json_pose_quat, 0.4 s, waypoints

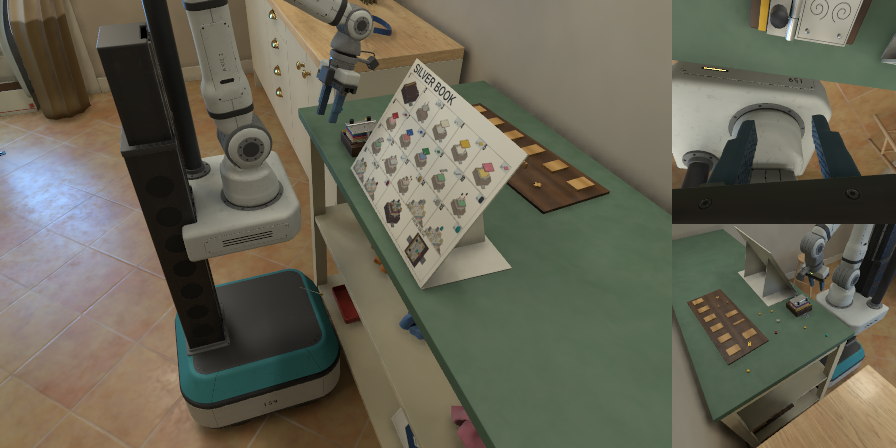R 275 9 954, -34 -10 -94, 26 -96 0, 45. Base. Camera -38 -1033 1506, 23 73 -64, 95 -31 -1
{"arm": {"position": [0.275, 0.009, 0.954], "rotation": [0.026, 0.975, 0.130, -0.177], "gripper": 0.045}, "base": [0.000, 0.000, 0.000]}

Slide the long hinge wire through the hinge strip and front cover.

{"arm": {"position": [0.322, -0.009, 0.959], "rotation": [0.046, 0.896, 0.432, -0.085], "gripper": 0.067}}
